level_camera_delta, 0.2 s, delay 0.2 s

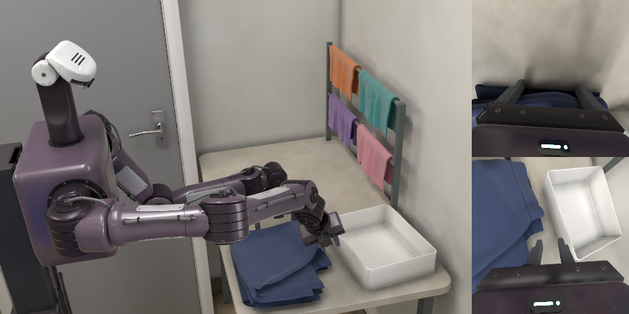R 197 950 1226, 31 86 41, 94 -35 2, 31. L 59 1058 1451, 0 100 0, 98 0 17, 105. Base. Camera 1081, -3 47 88, 100 7 0

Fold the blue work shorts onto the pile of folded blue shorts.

R500500500500500500500 L505501493500503500500 B500500500
